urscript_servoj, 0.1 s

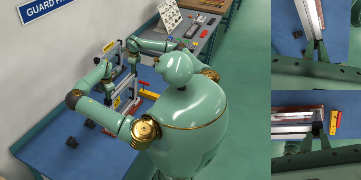R joints 94 31 -80 76 -134 121 156, 564 -197 305, 0 2 -100, 45 -89 -2, 22. L joints 110 25 -102 95 -109 100 117, 481 90 305, 0 -1 -100, -98 18 0, 12. Torso joints 356. Base. Camera -330 645 1201, 54 -52 -66, -70 -72 -1
servoj([1.6485, 0.5493, -1.3989, 1.3287, -2.3365, 2.1031, 2.7281]) # right
rq_move(205) # right
servoj([1.9193, 0.4349, -1.7748, 1.6569, -1.8938, 1.7388, 2.0438]) # left
rq_move(227) # left
set_torso([0.356])
set_base([0.000, 0.000, 0.0000])

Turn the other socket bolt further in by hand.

servoj([1.6803, 0.5568, -1.4531, 1.3315, -2.2701, 2.0491, 2.3533]) # right
rq_move(206) # right
servoj([1.9403, 0.4284, -1.8023, 1.6501, -1.8599, 1.7151, 1.6397]) # left
rq_move(255) # left
